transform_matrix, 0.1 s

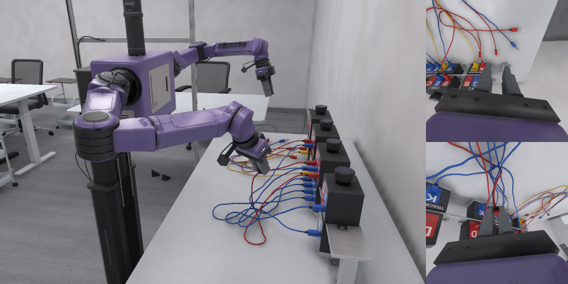R 519 -224 1025, 32 43 -84, -79 61 0, 13. L 506 379 1113, 28 -7 -96, 25 97 0, 26. Base. Camera 559 -1087 1446, -20 91 -37, 98 21 -1
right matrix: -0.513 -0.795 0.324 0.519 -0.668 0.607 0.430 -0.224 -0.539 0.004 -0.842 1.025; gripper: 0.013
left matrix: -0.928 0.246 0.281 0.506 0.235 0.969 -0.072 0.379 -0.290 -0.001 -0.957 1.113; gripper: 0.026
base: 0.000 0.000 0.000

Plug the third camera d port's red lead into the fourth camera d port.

right matrix: -0.720 -0.502 0.480 0.553 -0.418 0.865 0.278 -0.264 -0.554 -0.001 -0.832 1.025; gripper: 0.000
left matrix: -0.928 0.245 0.281 0.506 0.235 0.969 -0.072 0.379 -0.290 -0.001 -0.957 1.113
